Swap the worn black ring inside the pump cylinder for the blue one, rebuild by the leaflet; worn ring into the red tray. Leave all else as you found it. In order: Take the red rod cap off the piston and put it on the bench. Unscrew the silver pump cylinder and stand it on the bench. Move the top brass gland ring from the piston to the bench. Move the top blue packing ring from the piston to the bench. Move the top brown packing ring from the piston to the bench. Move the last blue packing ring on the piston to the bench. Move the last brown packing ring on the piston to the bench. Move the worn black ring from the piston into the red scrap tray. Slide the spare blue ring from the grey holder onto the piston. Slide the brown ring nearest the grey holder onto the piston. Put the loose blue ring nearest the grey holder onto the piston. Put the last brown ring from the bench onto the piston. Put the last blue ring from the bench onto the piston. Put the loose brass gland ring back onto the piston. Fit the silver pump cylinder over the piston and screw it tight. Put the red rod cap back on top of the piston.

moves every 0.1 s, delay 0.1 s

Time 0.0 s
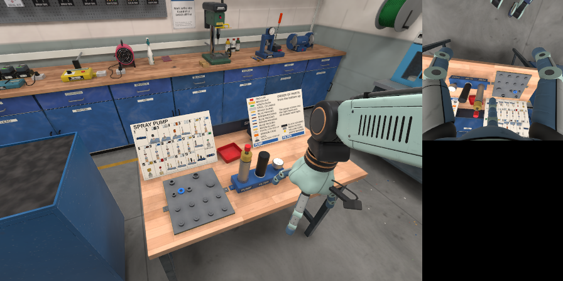C539 R557607319500600499400500503142t500418647i571541647m429541647e553510240

hold
B504499500
B513498500
B525495500
B538493500
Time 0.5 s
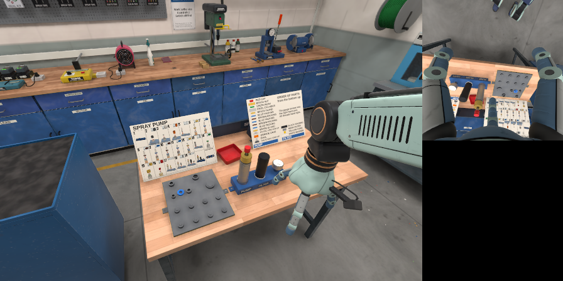C538 R557607319500600500400500503142t500418647i571541647m429541647e553510241

B548491500
B556490500
B559489500
B561488500
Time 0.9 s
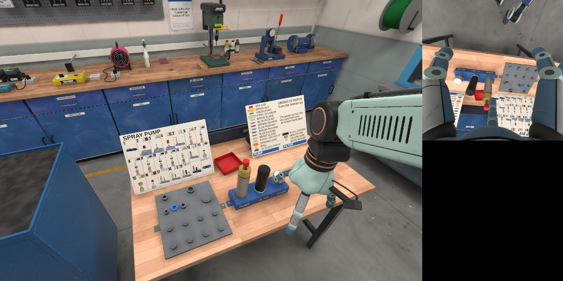C539 R557607319500600499400500503142t500418647i571541647m429541647e552510237

B561488500
B557489500
B550491500
B541493500
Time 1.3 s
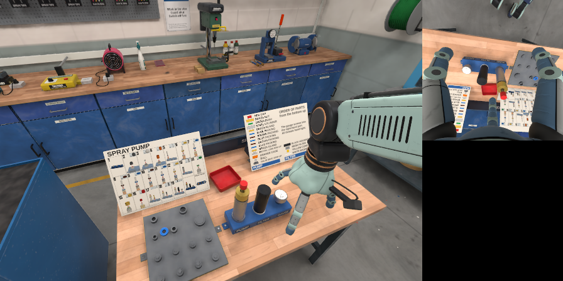C539 R557608319500600499400500503142t500418647i571541647m429541647e552510237

B530494500
B518496500
hold
hold
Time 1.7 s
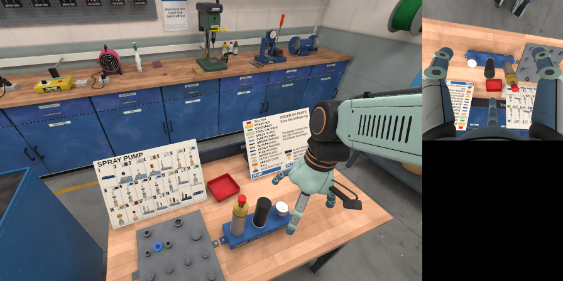C539 R556608319500600499400500503142t500418647i571541647m429541647e552510239

hold
hold
hold
hold
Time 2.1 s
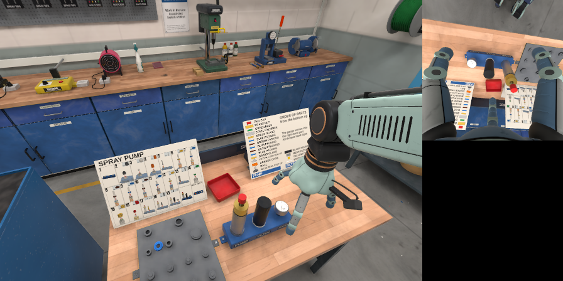C539 R557607319500600499400500503142t500418647i571541647m429541647e553510240

hold
hold
R500504500
R500511499e500510500
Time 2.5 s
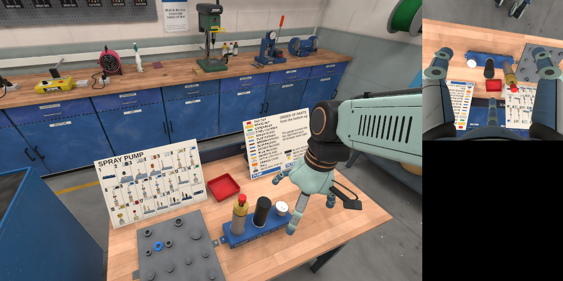C539 R557609319500600499400500503142t500418647i571541647m429541647e553510240

R500519499e500520500
R500524498e500525500
R500522499e500523500
R500520502500500500500e500521500
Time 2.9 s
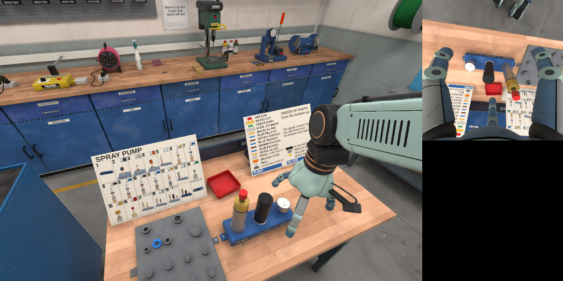C539 R557609318500600499400500503142t500418647i571541647m429541647e553509240

R500518502e500520500
R500518500e500520499
R500517500e500520499
R500513501e500520497
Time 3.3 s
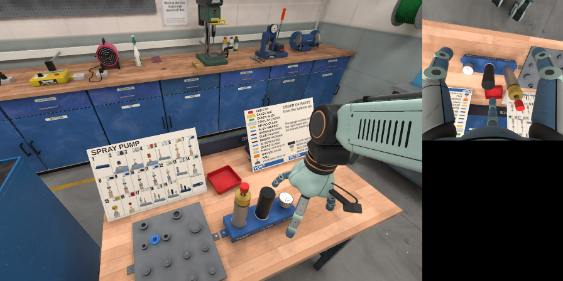C539 R557608318500600499400500503142t500418647i571541647m429541647e553510240

hold
hold
hold
hold
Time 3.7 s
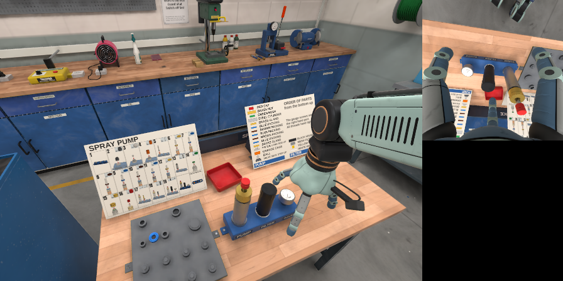C539 R557607318500600499400500503142t500418647i571541647m429541647e553510239

hold
R497496501500502500500t500505500i495497500m505497500
R494489503500504500500t500512500i490494500m510494500
R489478506500506500500i490494500m510494500
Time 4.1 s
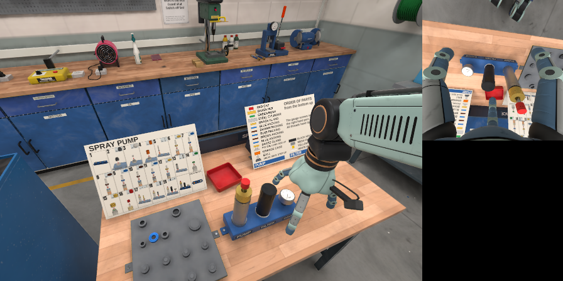C539 R555604319500600499400500506136t500424647i566538647m434538647e553510239

R484470509500509500500t500509499i491495499m509495499
R478469512500513500500t500506500i491495500m509495500
R474474514500515500500t500506500i490495500m510495500
R472482516500516501500t500506500i490494500m510494500
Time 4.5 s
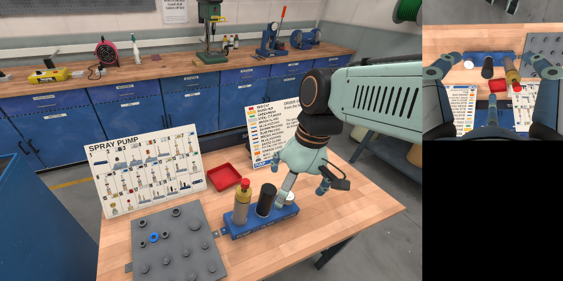C539 R545591325500600499404501527108t500435647i552530647m448530647e553510240

R473491515500516501500t500507500i490494500m510494500
R473497515501517500500t500507500i490494500m510494500
R472501516501517500500t500508500i496498500m504498500
R472503516501516501500t500508500i496498500m504498500
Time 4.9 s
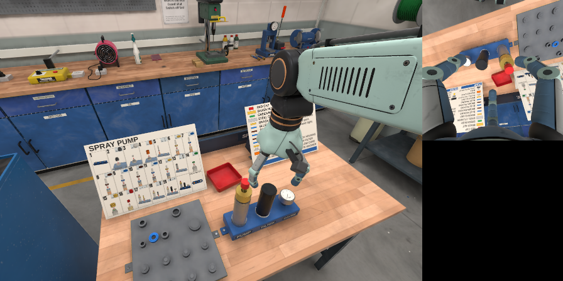C539 R534589331501600500412501548088t500443647i543525647m457525647e551512247

R474504514500515501500t500509500i497498500m503498500
R480503511500512501500t500508500
R487502507501507501500t500501500i494496499m506496499
R494501503501504500500t500503500i499499500m501499500
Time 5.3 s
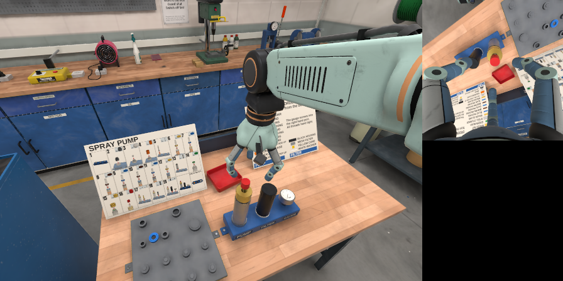C539 R525591335500600500422500563077t500452647i540523647m460523647e549514253

Rt500503500i496498500m504498500
Rt500503500i501501500m499501500
Ri501501500m499501500
R500500500
hold
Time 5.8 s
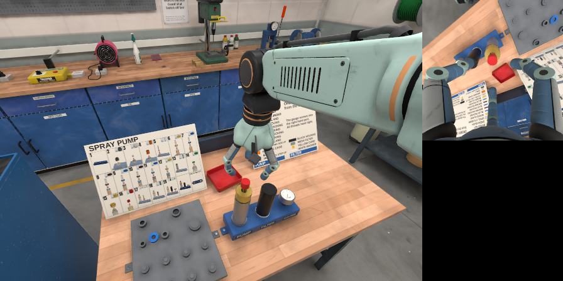C539 R525591336500600500423500564075t500454647i539523647m461523647e549514253

hold
R500507500t500512500i490494500m510494500
R500516499
R501526498t500512500i490494500m510494500
R501531499t500505499i494497499m506497499
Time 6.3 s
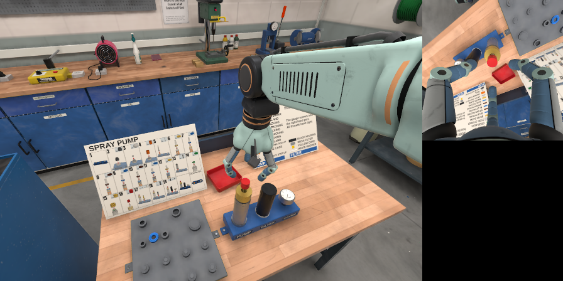C539 R525595336500600500423500564057t500464647i532518647m468518647e549514254

R500527499t500515495i482489493m518489493
R500518499t500506498i493496498m507496498
R500510500t500515495i483490493m517490493
Rt500494503i507504504m493505504
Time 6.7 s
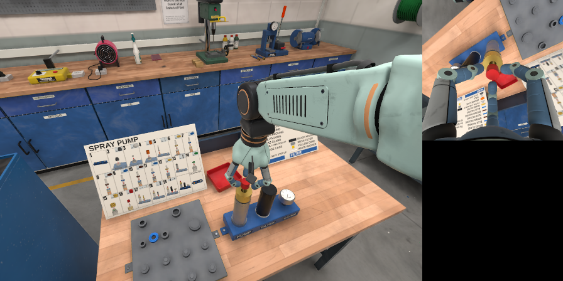C539 R525606335501600500423500564030t500475644i519511643m481511643e548515256

R500500500
Rt500498503i508505504m492505504
Rt500503501i502502501m498501501
Rm500499500
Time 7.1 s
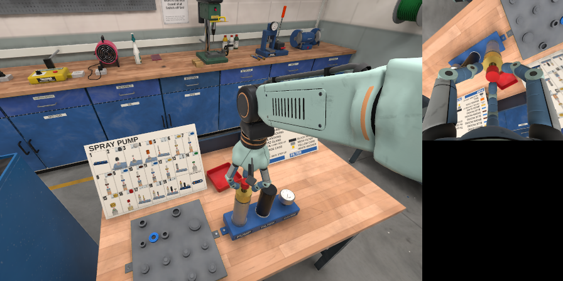C539 R525606335500600500423500564040t500473646i525514647m475515647e548515256

Rt500505500
Rt500505500
Rt500505500
Rt500505500
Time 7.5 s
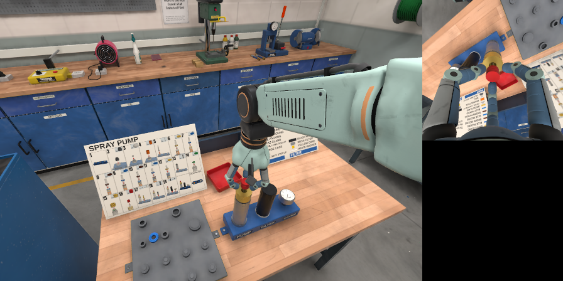C539 R525606335500600500423500564035t500480646i524514646m475514646e548515256

Rt500505500
Rt500503500
Rt500511495i485491494m515492494
Rt500522486i471483483m529484483
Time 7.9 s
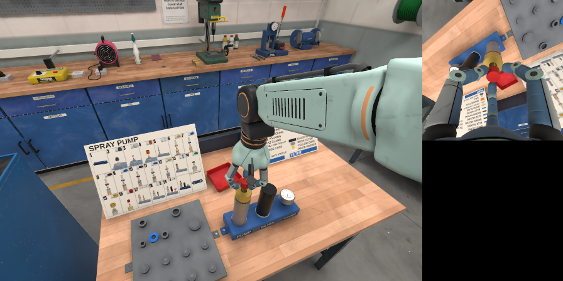C539 R525606335501600500423500564029t500483647i522513646m478512646e548515256

Rt500530479i464479473m536479473
Ri471483477m530483477
Rt500526482i471483478
Rm529483478
R499498501
R499497501
R499495501
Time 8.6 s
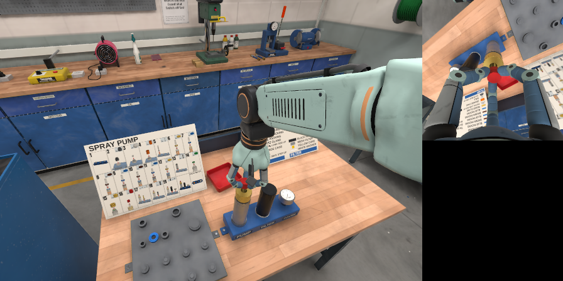C539 R525606335501600500423501564018t500486645i516509643m483509643e548515256

R499492501
R499493500
R499494500
R500495501
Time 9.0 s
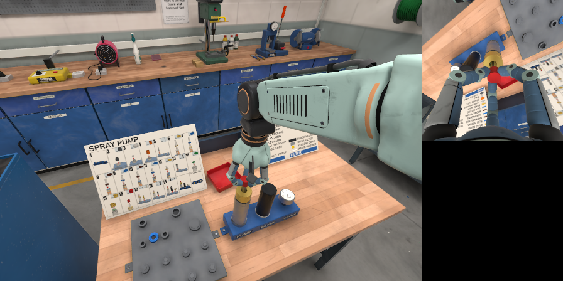C539 R525604335500600500423500564018t500487644i516510643m483509643e548515256

R500496500
R500497500
hold
hold
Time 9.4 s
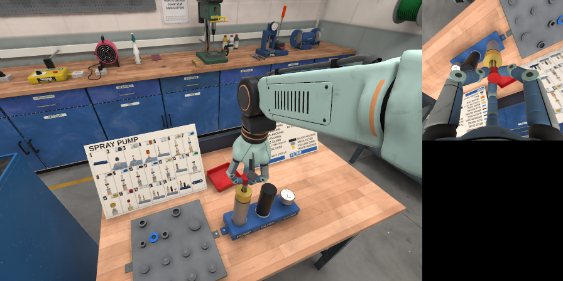C539 R525602335500600500423500564018t500487644i516510643m483510643e548515255

hold
R500494500
R502488500500501501500
R511489499500504501500
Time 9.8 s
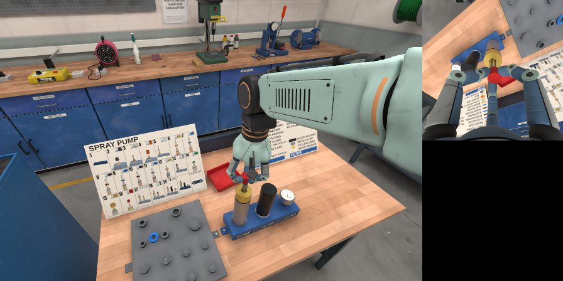C539 R526599335500600500424500565018t500487644i516510643m483510643e549514254

R521494499500509500500
R531498499500514499500
R538501498499517500500
R540501498500517500500
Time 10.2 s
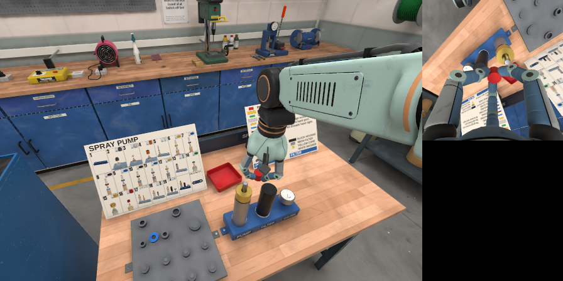C539 R540598334499600500440500580018t500487644i516510643m483510643e551513252

R540501499500518500500
R540502498500518499500
R541502498500518499500
R541501498500518500500
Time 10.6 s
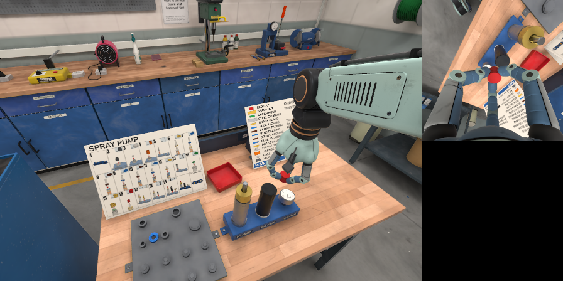C539 R556599334500600500461500592018t500487644i516510643m483510643e553513250

R540501499500518500500
R540502499500517499500
R540502498500517499500
R539502498500518499500
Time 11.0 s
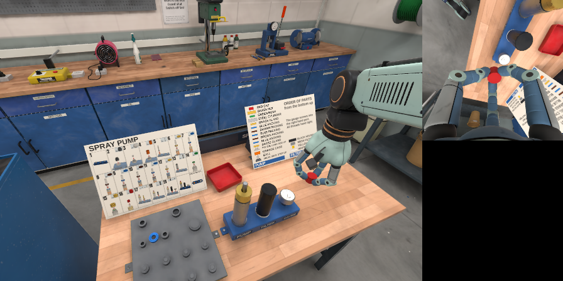C539 R573599333499600500487500599018t500487644i516510643m483510643e555513251

R539504499500518499500
R536509499500518499500
R532516499500518500500
R525525499500517500500
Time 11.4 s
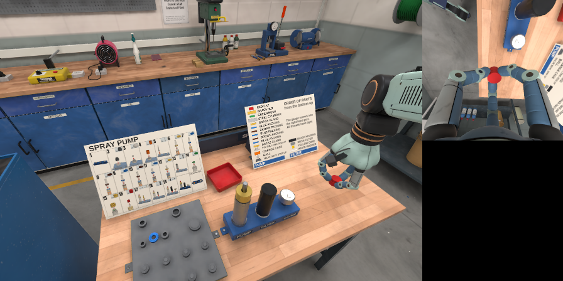C539 R589603332500600500514500599018t500487644i516510643m483510643e559515255

R519534499500517499500
R511542500500517499500
R504548500500516500500
R501552500500515500500
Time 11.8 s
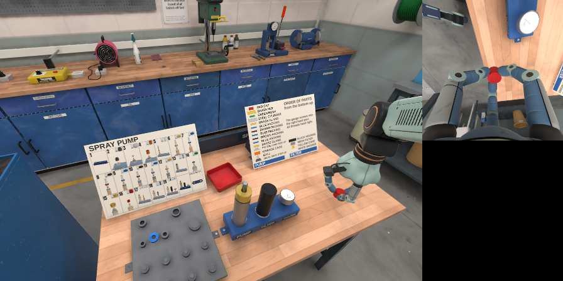C539 R595621332500600500539500592018t500487644i516510643m483510643e563518263

R500551500500514500500t500525484i472481478m529482478
R500551500501514500500
R500550500501514500500
R500549500500513500500
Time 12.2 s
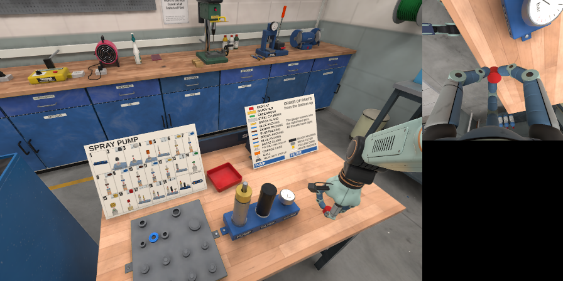C539 R595644332500600500558500581018t500487645i516509643m483509643e567524273

R500546500500512500500
R499536500501510500500
R499524500501506500500
R500515500
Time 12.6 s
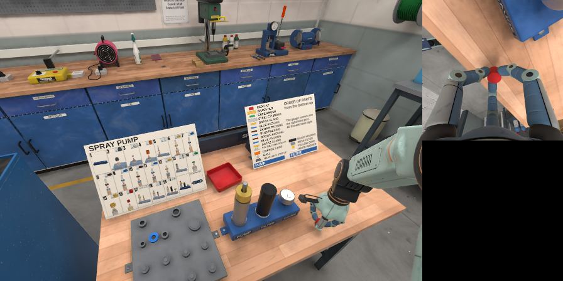C539 R595661332500600500570500572018t500486645i516509643m483509643e570531282

R500510500500501500500
R500508500
R500507500
R500504500
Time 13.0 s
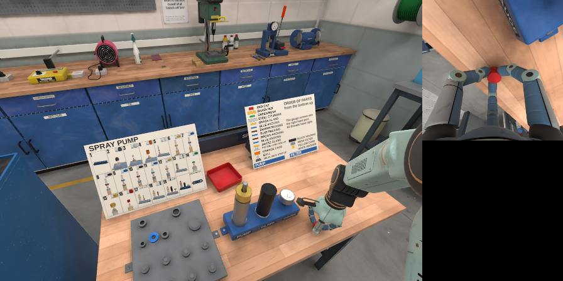C539 R595664332500600500570500571018t500486645i516509643m483509643e571533284

R500501500
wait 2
R500501500
R500502500
hold
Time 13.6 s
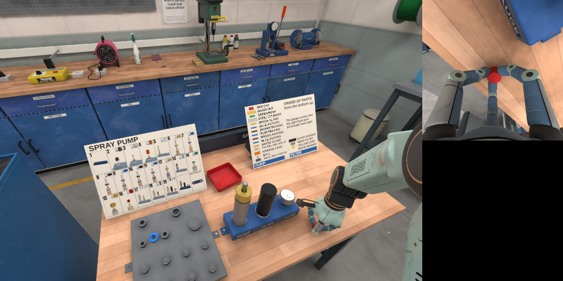C539 R595665332500600500570500571018t500486645i516509643m483509643e571534284

hold
R500502500
R500503500
hold
hold
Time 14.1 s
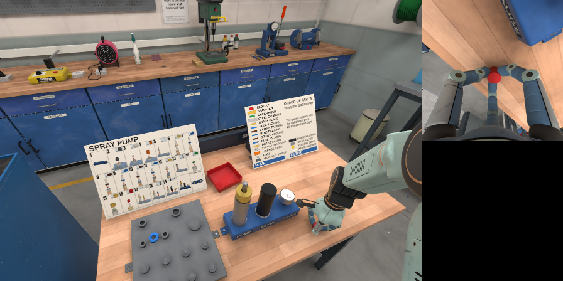C539 R595665332500600500570500571020t500485645i517510643m482510643e571534284

Rt500513493i484490491m516490491
Rt500501500i499500500m501500500
Rt500498500i502501500m498501500
Rt500496500i503502500m497502500
Rt500487500i508505501m492505501
Rt500484501i511506503m489507503
Rt500489501i508504503m492505503
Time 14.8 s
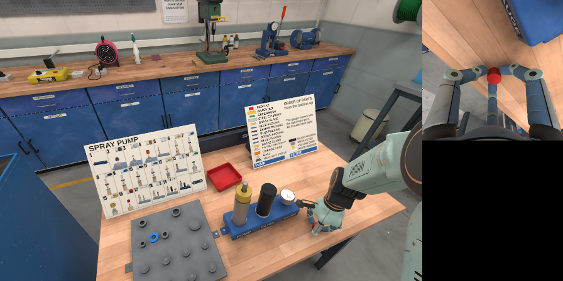C539 R595666332500600500570500571038t500474646i524514645m476514644e571534285

Ri503501502m498501502
hold
Ri499500500
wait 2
R499493500500502500500t500492500i507504500m492505500
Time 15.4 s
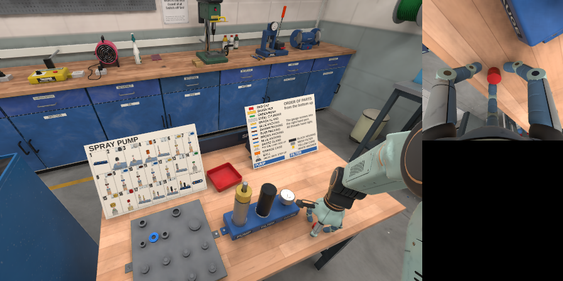C539 R595666332500600500570500571045t500469646i527515646m474515646e571534285

R498484500500506500500m490506500
R497471500500510500500m493504500
R496459500500514500500
R496451500500517500500
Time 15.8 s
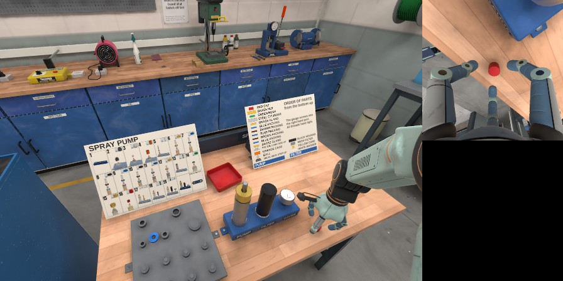C539 R593653332500600500580500560062t500462646i533519646m466520646e568528278

R495449500500518500500m501500500
R495448501500518500500
R495448500500519500500
R495449500499518500500
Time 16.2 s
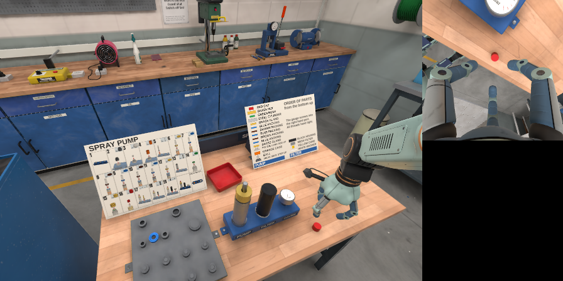C539 R591631332500600501593499536062t500461646i533519646m466520647e563520266

R494448500499518501500
R493450501500518501500
R490452501500519500500
R484459500500518500500
